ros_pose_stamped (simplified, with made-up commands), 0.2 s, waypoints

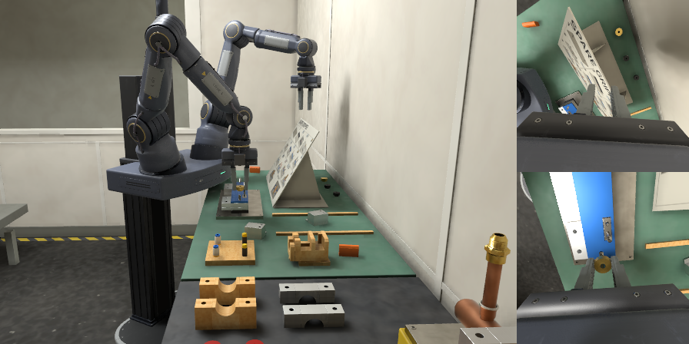R 374 -138 98, 1 0 -100, 87 49 0, 26. L 418 295 322, 0 0 -100, 100 -1 0, 25. Base. Camera 1017 -1212 449, -46 86 -24, 88 47 0
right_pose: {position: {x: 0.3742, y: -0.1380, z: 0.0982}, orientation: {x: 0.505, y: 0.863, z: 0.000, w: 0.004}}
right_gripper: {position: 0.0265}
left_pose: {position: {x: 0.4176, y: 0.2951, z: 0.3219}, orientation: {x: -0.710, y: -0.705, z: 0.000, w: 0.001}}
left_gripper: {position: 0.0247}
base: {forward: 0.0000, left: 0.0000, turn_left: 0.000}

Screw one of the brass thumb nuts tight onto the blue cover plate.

right_pose: {position: {x: 0.3718, y: -0.1375, z: 0.0886}, orientation: {x: 0.501, y: 0.866, z: -0.001, w: 0.002}}
right_gripper: {position: 0.0004}
left_pose: {position: {x: 0.4183, y: 0.2949, z: 0.3217}, orientation: {x: -0.710, y: -0.705, z: -0.001, w: 0.001}}
base: {forward: 0.0000, left: 0.0001, turn_left: 0.000}
